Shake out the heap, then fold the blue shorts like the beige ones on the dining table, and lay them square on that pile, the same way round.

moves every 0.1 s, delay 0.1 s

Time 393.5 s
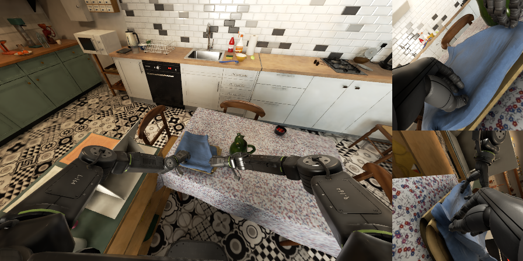C546 R524676348480591536403477504000t511533606i514544606m502540607r489538602l476540592e587588291 L486678360518595526447531421012t514473604i518448605m503448605r489447602l477446592e423590301 E503546

hold
hold
Lt497504501
hold
hold
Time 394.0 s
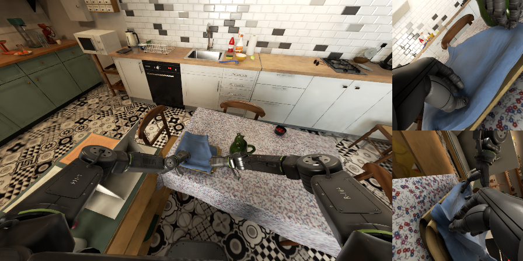C546 R524676348483592536402480505000t511533606i514544606m502540607r489538602l476540592e587587292 L486678359518595526447531421013t512474605i518448605m503448605r489447602l477446592e423589301 E503546

R500500500 Lt497503500
R501501500500500501500 L499500500
R501501501500499502500 L500500502
R502502502500499503500 L500500503
R502503504501498503500 L501500504
R503504505501498504500 L501500505
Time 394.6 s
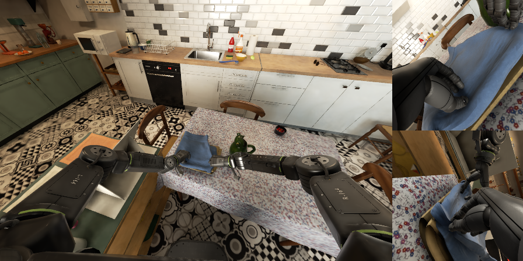C546 R524676349480591536403477504000t511533606i514544606m502540607r489538602l476540592e586588292 L486678360518595526447531421014t512475604i518448605m503448605r489447602l477446592e423590301 E503546

R503504505501498504500 L501501505t498502500
R503504505501498504500 L501501505t498501500
R503504504500498504500 L501501504
L501500504t497500500
R502502502500499502500 Lt499497499i500502499r500505500l500505500
